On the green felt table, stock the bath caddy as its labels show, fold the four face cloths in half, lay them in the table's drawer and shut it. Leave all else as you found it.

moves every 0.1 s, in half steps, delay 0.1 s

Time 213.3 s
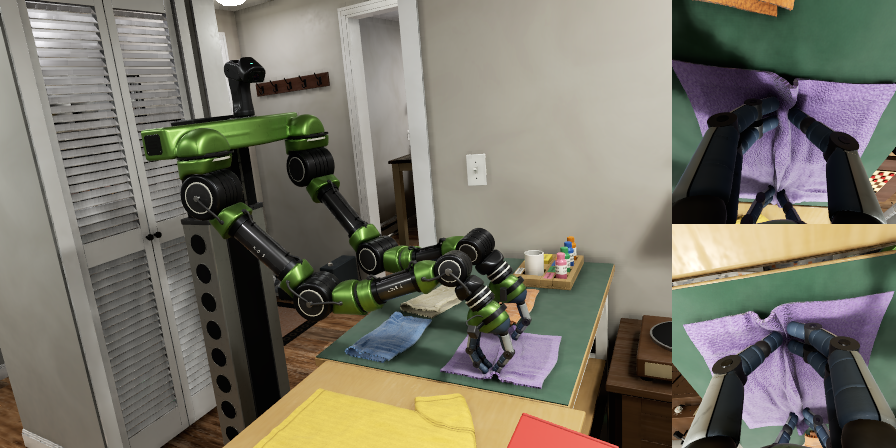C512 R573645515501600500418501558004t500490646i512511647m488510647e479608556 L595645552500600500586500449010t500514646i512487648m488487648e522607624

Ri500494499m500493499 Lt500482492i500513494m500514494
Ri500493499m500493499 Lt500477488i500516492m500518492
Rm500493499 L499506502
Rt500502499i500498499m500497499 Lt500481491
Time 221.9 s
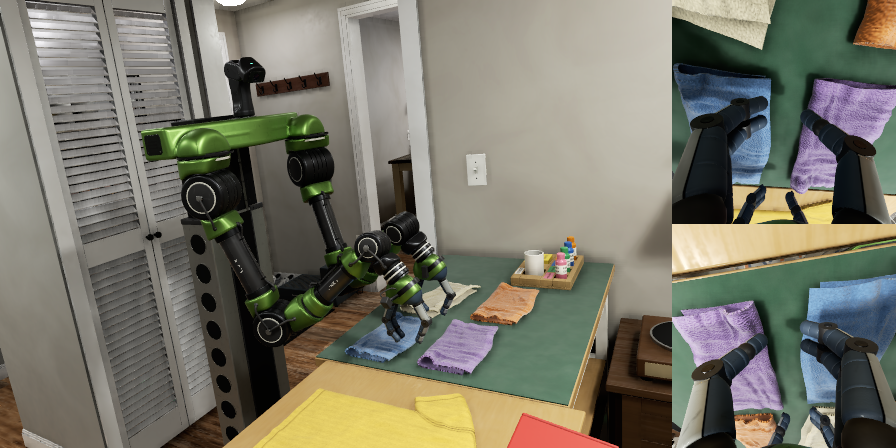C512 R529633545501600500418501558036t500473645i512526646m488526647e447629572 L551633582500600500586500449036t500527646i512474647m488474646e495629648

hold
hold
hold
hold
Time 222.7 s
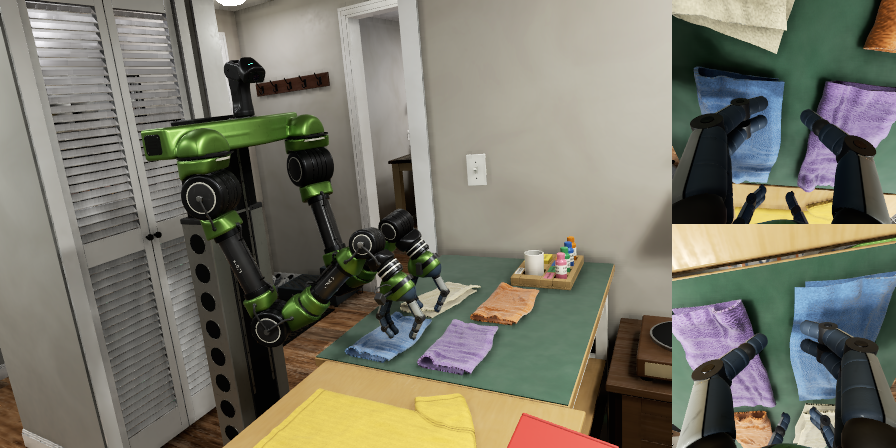C512 R526634549500600501418500558036t500473645i512526646m488526647e444630577 L548633586500600501586500449036t500527646i512474647m488474646e492629652

B460516499
B452519499
B446521499
B442523499
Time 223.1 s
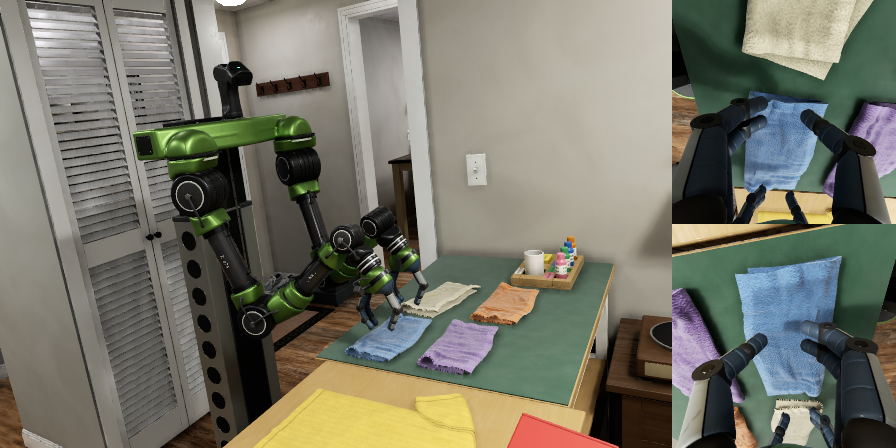C512 R512633567501600500418500558036t500473645i512526646m488526647e430630594 L535633604500600500586500449036t500527646i512474647m488474646e479629670

B440524499
B440524499
B442523499
B445522499
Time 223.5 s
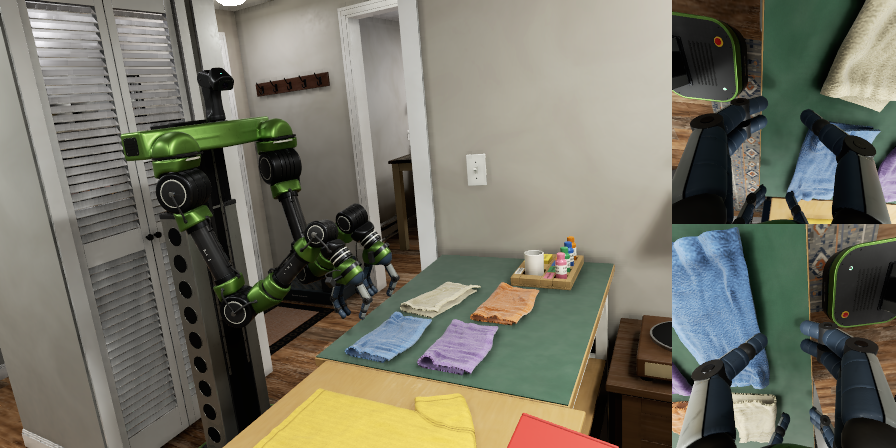C512 R491631594502600499419502558036t500473645i512526646m488526647e414629617 L513631631501600499586499448036t500527646i512474647m488474646e463629692

B450520499
B458517499
B467513499
B476509499
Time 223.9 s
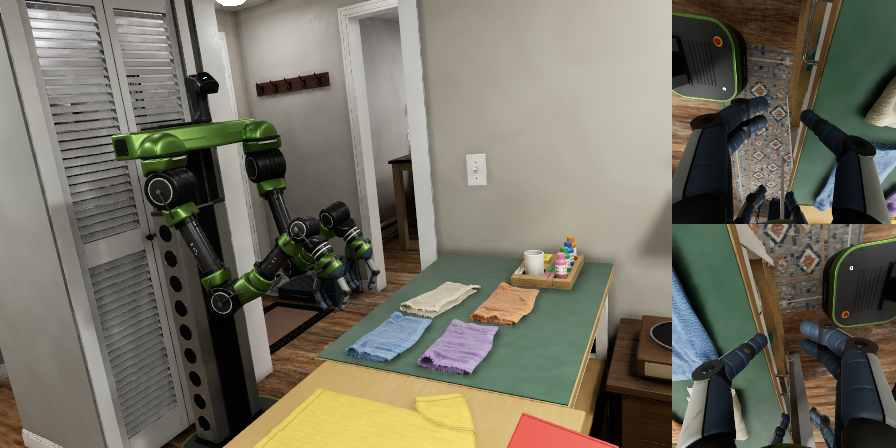C512 R484633607500600500419500558036t500473645i512526646m488526647e404629633 L507633644500600500586500448036t500527646i512474647m488474646e452628708

B486504499
hold
hold
hold
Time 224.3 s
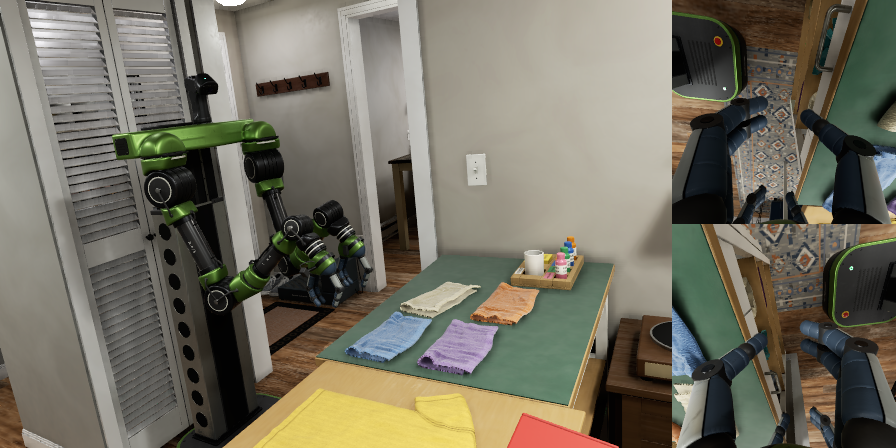C512 R481633609501600500419500558036t500473645i512526646m488526647e400629636 L503633646500600500586500448036t500527646i512474647m488474646e449629710

hold
hold
hold
hold
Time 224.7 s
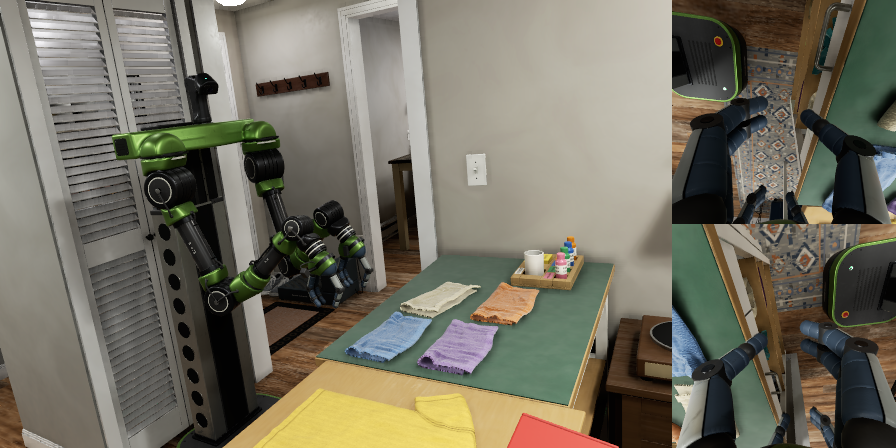C512 R481633610501600500419501558036t500473645i512526646m488526647e400629636 L503633647500600500586500448036t500527646i512474647m488474646e449629711

hold
hold
hold
hold
L497508496496496503500
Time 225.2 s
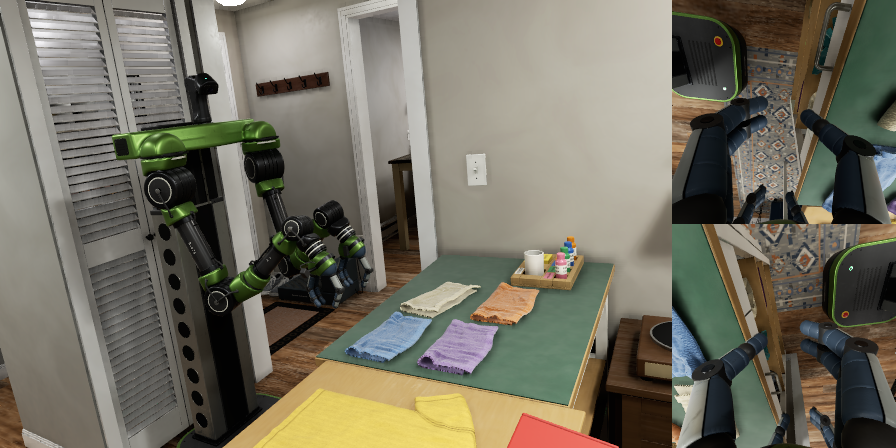C512 R481633609501600500419501558036t500473645i512526646m488526647e400629636 L503633646500600500586500448036t500527646i512474647m488474646e449629710

L496512495494490503500
L494516495490486506500
L492518494489484508500
L490520493488482510500
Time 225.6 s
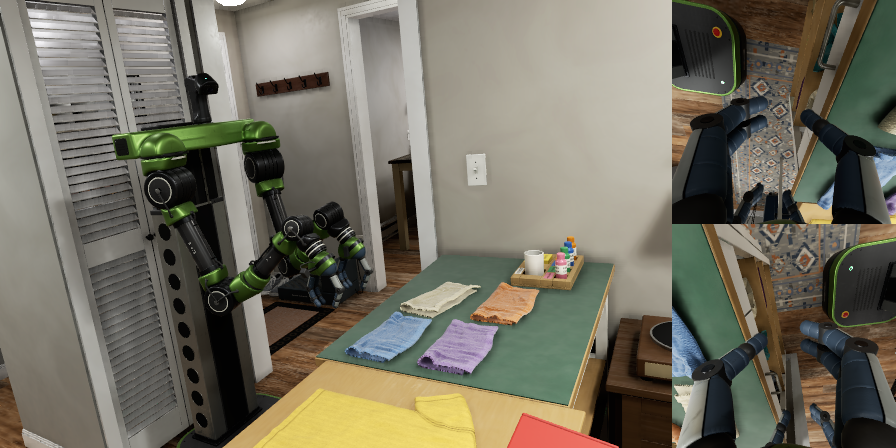C512 R481633609501600500419501558036t500473645i512526646m488526647e400629636 L502635646497600494589500455036t500527646i512474647m488474646e448629712

L490522493486480509500
L491522491486478510500
L491522491484476510500
L489524490483474511500
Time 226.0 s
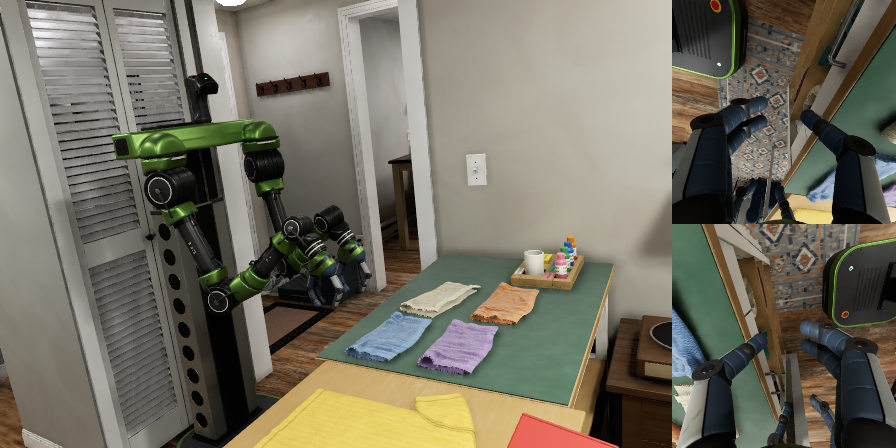C512 R481633609501600500419501558036t500473645i512526646m488526647e400629636 L500637645493599486594502465036t500527646i512474647m488474646e446630715

L489526490483474511500t500499500i500501500
L490524488482472513500
L492524489479470514500
L492524489479470514500
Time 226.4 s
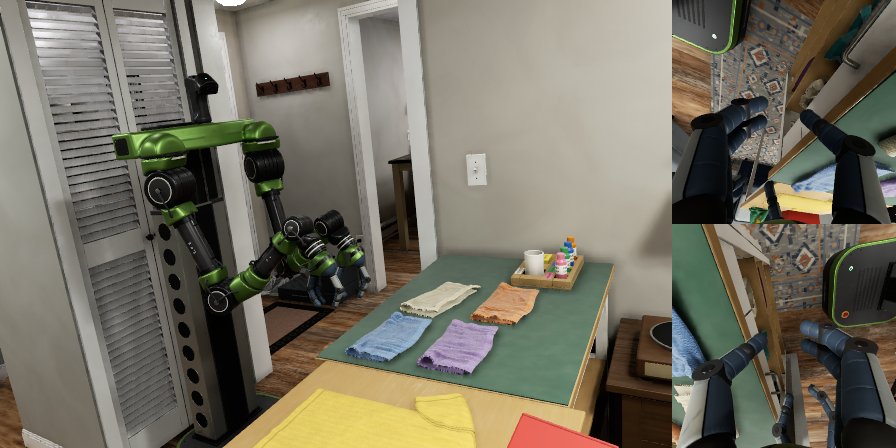C512 R481633609501600500419501558036t500473645i512526646m488526647e400629636 L498642643489595472598507483035t500526645i512475647m488474646e444631719

L492524489479468514500
L492524489479468514500i500499500
L495524488476466515500i500499500m500501500
L497522489476466515500i500499500
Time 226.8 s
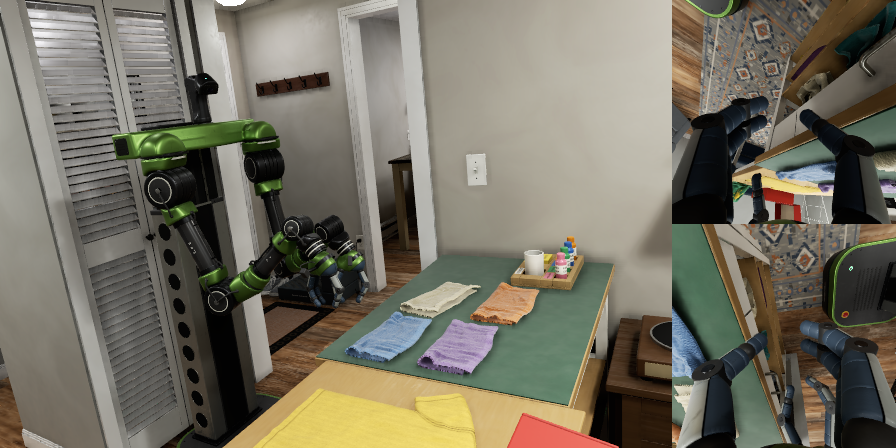C512 R481633609501600500419501558036t500473645i512526646m488526647e400629636 L497645641488590458599514500035t500526645i512474647m488474646e441633723

L498522490476464517500i500501500
L498520490476464517500i500501500
L500520491476462517500
L502520492476462517500
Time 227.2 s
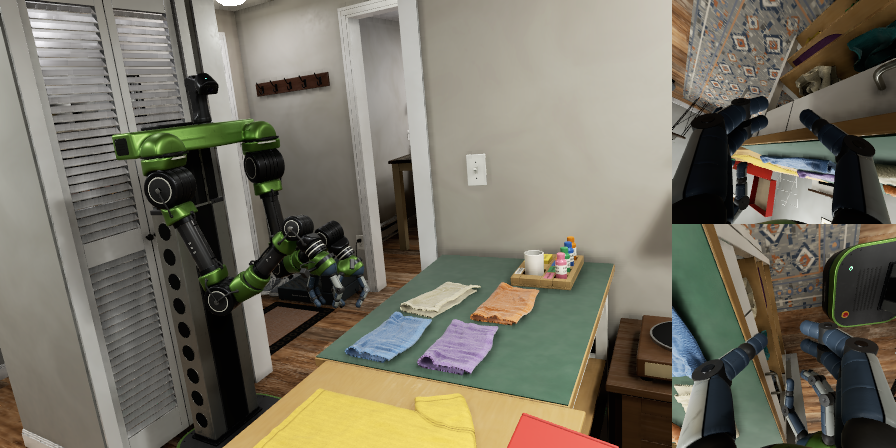C512 R481633609501600500419501558036t500473645i512526646m488526647e400629636 L497648639490582443595524518034t500526645i512475647m488475646e438633727

L504520493476462517500t500499500i500501500
L507520495473462517500i500501500
L508518497473462517500i500501500
L510516498473460517500i500499500
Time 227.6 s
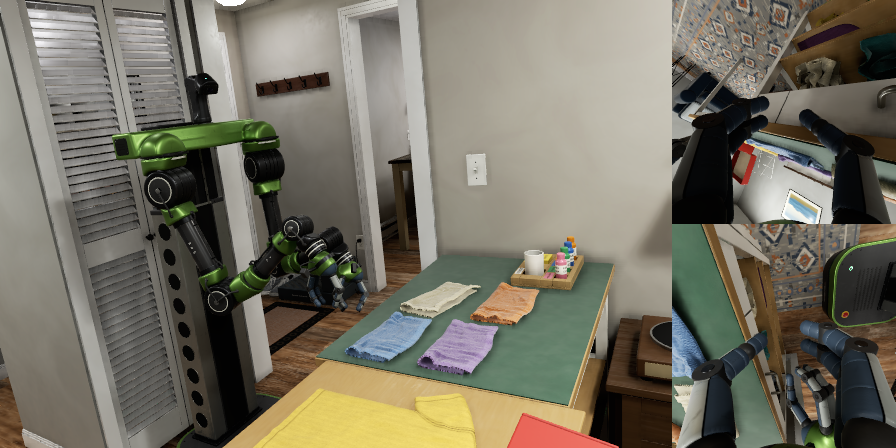C512 R481633609501600500419501558036t500473645i512526646m488526647e400629636 L498650639496572431588536532033t500526645i512476647m488475646e434634732

L510516498475460518500i500499500
L512516499475460518500
L514518503475460518500
L515516506476460517500
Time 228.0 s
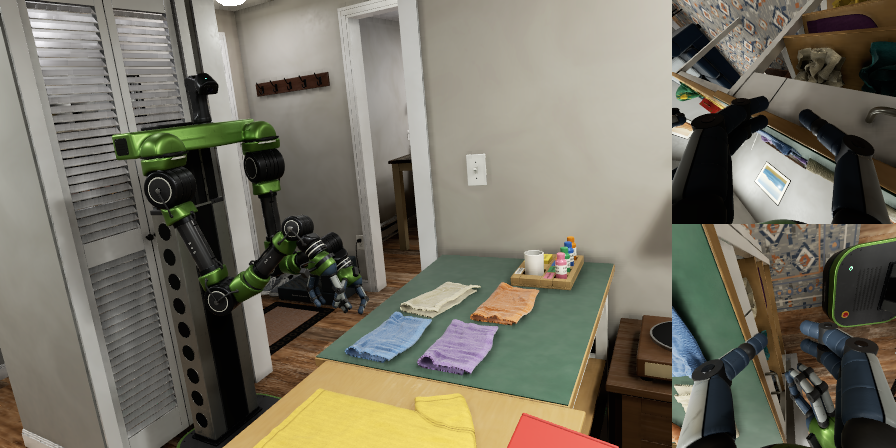C512 R481633609501600500419501558036t500473645i512526646m488526647e400629636 L500652639507560420572552546034t500525645i512475647m488475646e431634736

L516516508476460517500i500501500
L518516509474460516500m500501500
L519516512473458517500
L518516514475460518500
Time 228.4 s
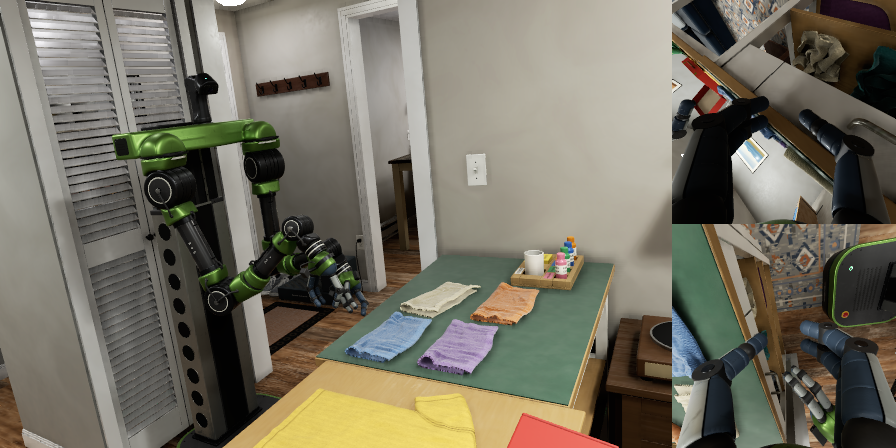C512 R481633609501600500419501558036t500473645i512526646m488526647e400629636 L503654641520550416557564551033t500525645i512476647m488475646e428634740

L519516516475460518500
L519516516476460517500
L519516519476460517500
L518518521478462516500
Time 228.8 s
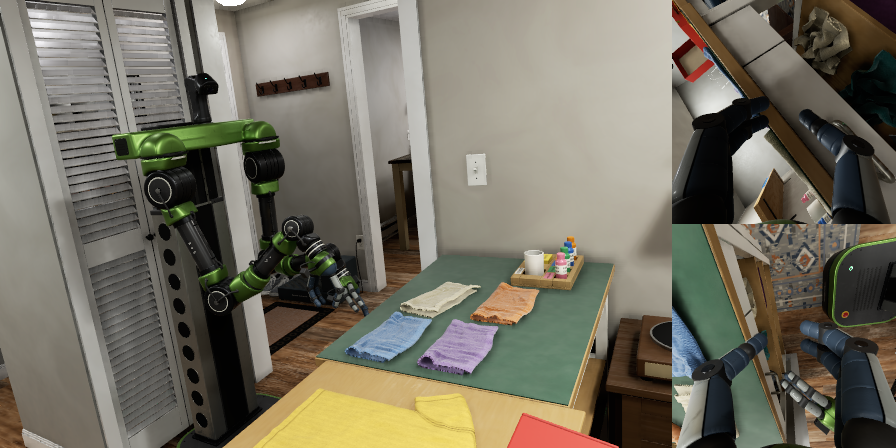C512 R481633609501600500419501558036t500473645i512526646m488526647e400629636 L506655644535540415537577552033t500525645i512476647m488476646e425634744

L518518523478464516500
L517518524478464516500
L516518526478464516500
L516518526478464516500
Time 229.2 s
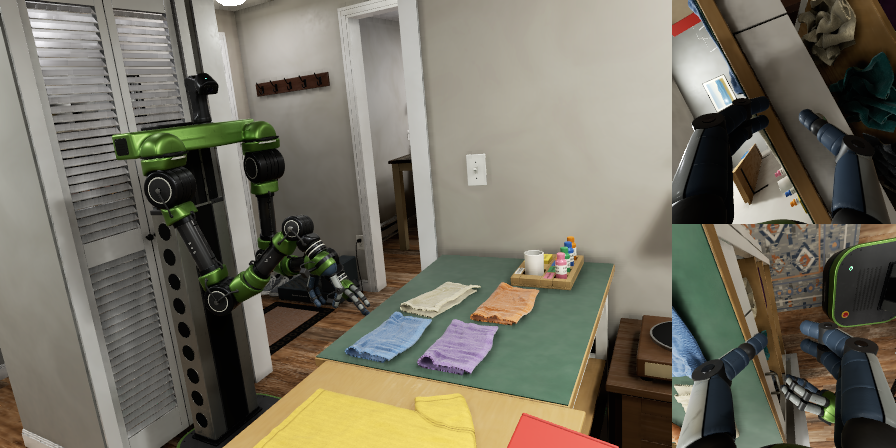C512 R481633609501600500419501558036t500473645i512526646m488526647e400629636 L510658649551532420517587546033t500525645i512476647m488476646e422633747

L514518525479466514500
L513520527479468514500t500496499i500503499m500502500
L513518527480468512500t500499500i500501500m500499500
L510520528482468513500t500496499i500503499m500502499
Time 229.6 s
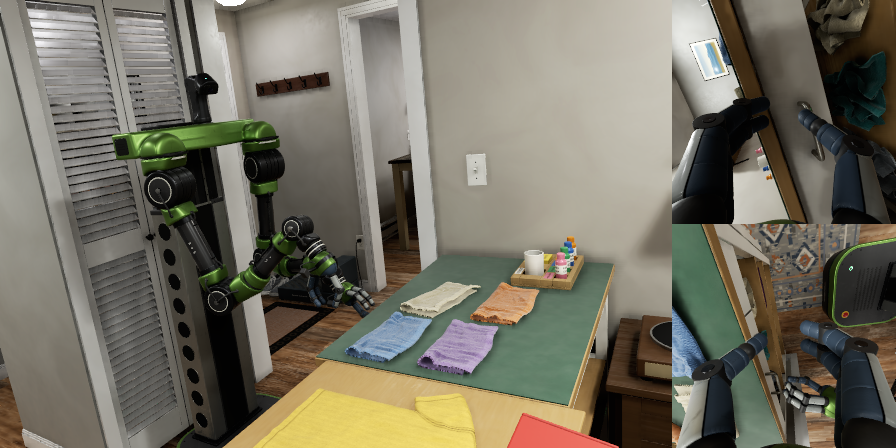C512 R481633609501600500419501558036t500473645i512526646m488526647e400629636 L512660653562528427503592538030t500523645i512477646m488476646e419633749

L508520527482470513500t500501500i500499500m500500501
L508520527485472512500
L507518526485474512500t500502501i500499501m500500501
L507516526486476510500
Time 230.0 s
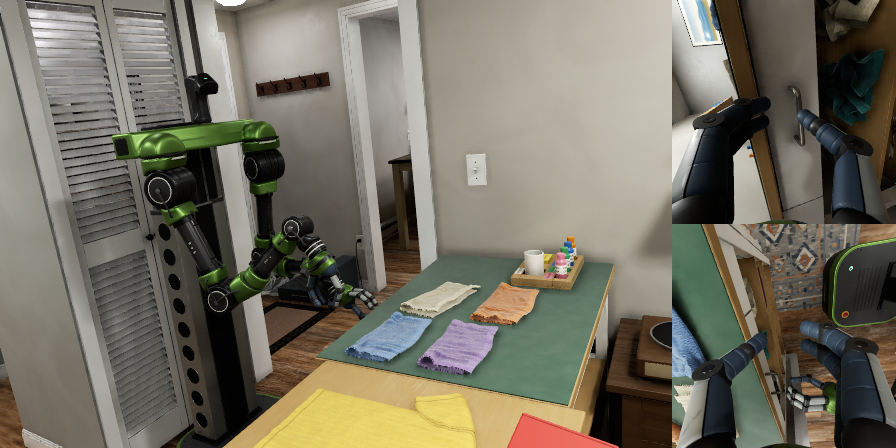C512 R481633609501600500419501558036t500473645i512526646m488526647e400629636 L514663659572526435491595529031t500524645i512477646m488476647e418632751

L505516525486476509500m500501499
L504516522488478510500
L503516520489480508500
L502514517489482508500
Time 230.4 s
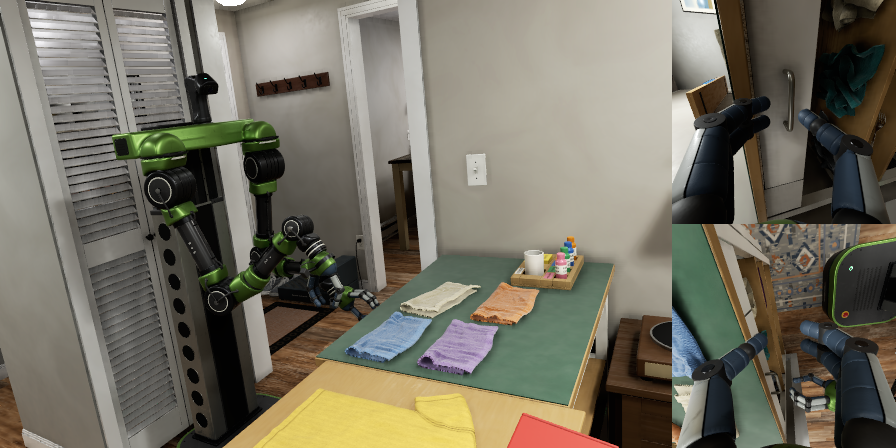C512 R481633609501600500419501558036t500473645i512526646m488526647e400629636 L515665664579526444482597518031t500525646i512477647m488477646e416632753

L503514515492484507500
L502510510
hold
hold
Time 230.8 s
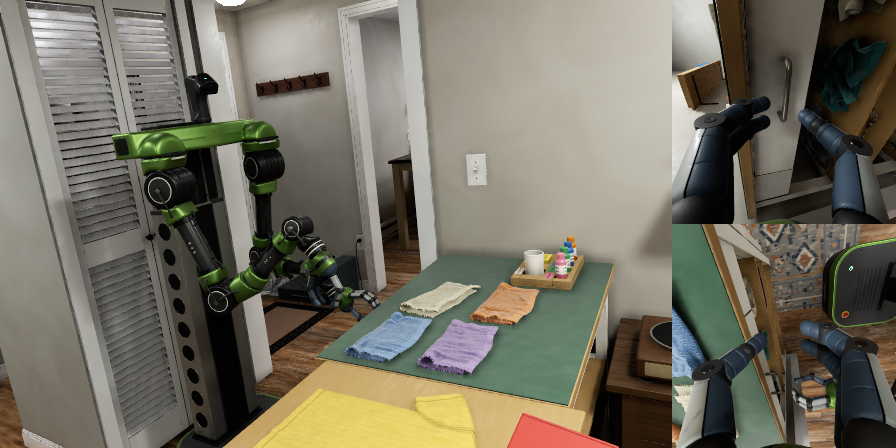C512 R481633609501600500419501558036t500473645i512526646m488526647e400629636 L515666666581526448478597514031t500525646i512477647m488477646e415631753

hold
L499504497500500500500
hold
L505506496
L511508492
L520512488t500499500i500501500
L527514483
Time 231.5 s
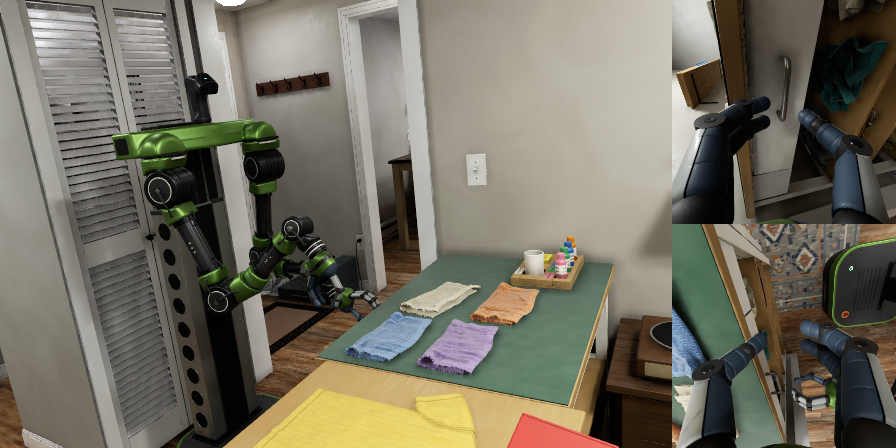C512 R481633610501600500419501558036t500473645i512526646m488526647e400629636 L516667665581526448478597514031t500525646i512477647m488477646e416632752

L532516478t500499500
L535518476500498500500
L539518473t500497499i500502499
L541518474t500494498i500505498m500503499
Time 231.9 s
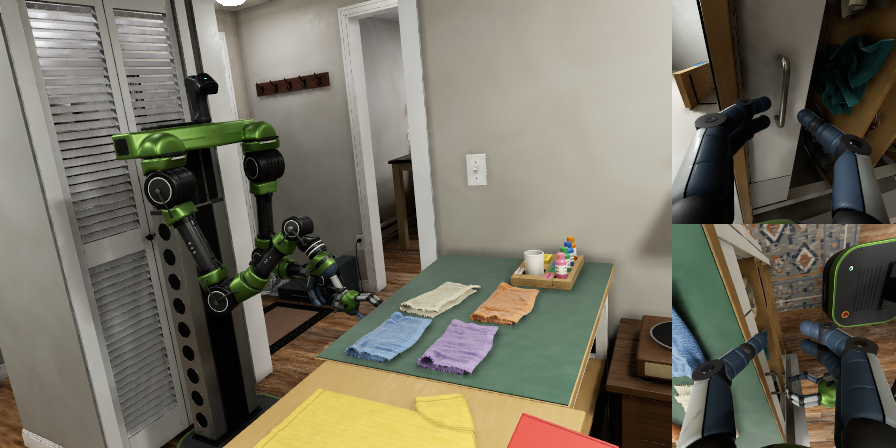C512 R481633609501600500419501558036t500473645i512526646m488526647e400629636 L522670661582526448478597514028t500523646i512478647m488477646e420633747

L541518474t500498499i500502499m500501500
L538516475t500494498i500505499m500504499
L533514476t500501501i500498501m500499501
L529510479t500496500i500502500m500503500
